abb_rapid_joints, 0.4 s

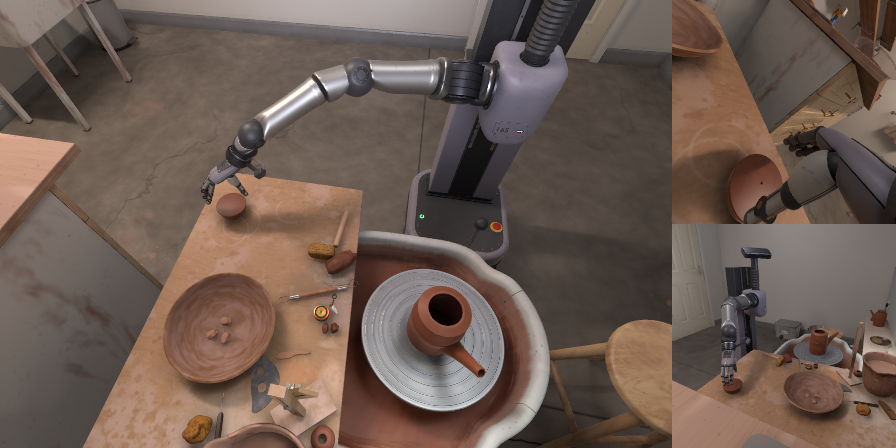R joints 134 69 0 40 -52 -31 21, 418 -735 74, 12 -4 -99, 48 -87 10, 81, tips 13 -11 103, 18 89 104, 3 89 105, -11 90 102. Torso joints 493. Camera 935 -310 819, -54 -13 -83, -19 98 -2
MoveAbsJ [133.5,69.1,-0.2,40.2,-51.7,-31.3,21.0], vmax, fine, tool0;
g_MoveTo 80.6;
Set_thumb [12.5,-10.7,103.2];
Set_index [18.1,88.6,104.4];
Set_middle [3.2,89.5,105.2];
Set_ring [-10.6,90.3,102.3];
Set_torso [493.1];

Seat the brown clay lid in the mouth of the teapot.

MoveAbsJ [132.5,69.2,0.5,39.4,-51.5,-31.0,21.0], vmax, fine, tool0;
Set_thumb [12.4,-10.5,102.8];
Set_index [18.0,88.3,104.7];
Set_middle [3.3,89.6,105.2];
Set_ring [-10.5,89.7,102.2];
